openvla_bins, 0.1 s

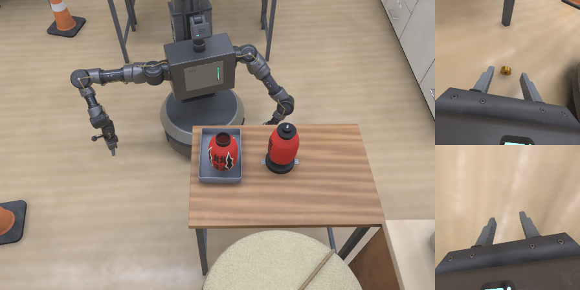R -640 34 2228, -11 63 77, -50 -70 51, 50. L 133 155 2320, -62 78 7, -68 -59 43, 56. Base. Camera 2032, -1 -58 -81

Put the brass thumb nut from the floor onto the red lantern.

128 128 128 128 128 128 117 126 131 129 129 127 128 131 128 128 128
